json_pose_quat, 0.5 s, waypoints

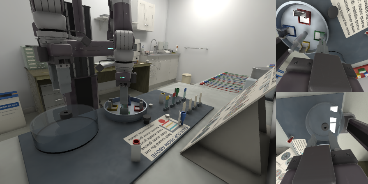R 384 -272 1001, 0 0 -100, -99 -10 0, 43. L 438 -73 915, 0 0 -100, 70 -71 0, 0. Base. Camera 815 -388 1129, -65 68 -34, 72 70 3
{"right": {"position": [0.384, -0.272, 1.001], "rotation": [0.001, 0.743, -0.670, 0.002], "gripper": 0.043}, "left": {"position": [0.438, -0.073, 0.915], "rotation": [0.001, 0.926, 0.378, 0.001], "gripper": 0.000}, "base": [0.000, 0.000, 0.000]}

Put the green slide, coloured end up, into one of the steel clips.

{"left": {"position": [0.438, -0.073, 0.916], "gripper": 0.013}}
